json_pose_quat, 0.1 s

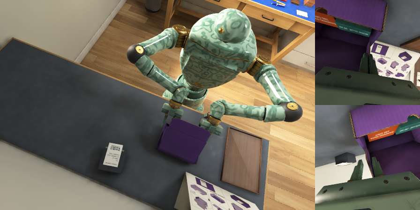R 586 -114 931, 82 1 -57, 2 100 5, 27. L 591 103 933, 83 0 -56, -2 100 -3, 2. Base. Camera 848 -160 1780, -39 -5 -92, -36 93 10
{"right": {"position": [0.586, -0.114, 0.931], "rotation": [0.464, 0.019, 0.885, 0.019], "gripper": 0.027}, "left": {"position": [0.591, 0.103, 0.933], "rotation": [0.468, -0.014, 0.883, -0.008], "gripper": 0.002}, "base": [0.000, 0.000, 0.000]}

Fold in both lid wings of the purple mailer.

{"right": {"position": [0.563, -0.123, 0.947], "rotation": [0.460, -0.003, 0.888, 0.015], "gripper": 0.028}, "left": {"position": [0.592, 0.105, 0.930], "rotation": [0.461, -0.020, 0.887, -0.011], "gripper": 0.000}}
